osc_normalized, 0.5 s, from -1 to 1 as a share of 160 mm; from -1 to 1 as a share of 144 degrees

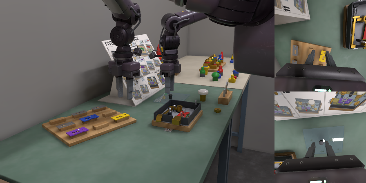R 538 -96 897, 0 0 -100, 38 -92 0, 34. L 498 180 940, -1 0 -100, -99 -17 1, 35. Base. Camera -214 708 1208, 74 -61 -28, -64 -77 -2

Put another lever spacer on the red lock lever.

[0.000, 0.000, 0.000, 0.000, 0.000, 0.000, 0.38, 0.595, 0.338, -0.129, -0.001, -0.001, -0.044, 0.36, 0.000, 0.000, 0.000]
